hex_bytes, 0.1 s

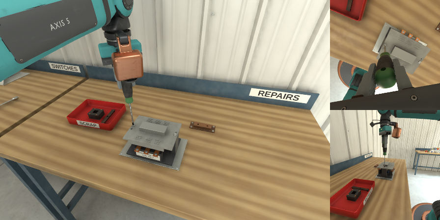R -126 249 488, 0 100 0, 93 0 36, 31. Base. Camera 515, -1 59 81, 100 2 0

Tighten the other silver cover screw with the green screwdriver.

8017FD7F0818802619FFF800800800
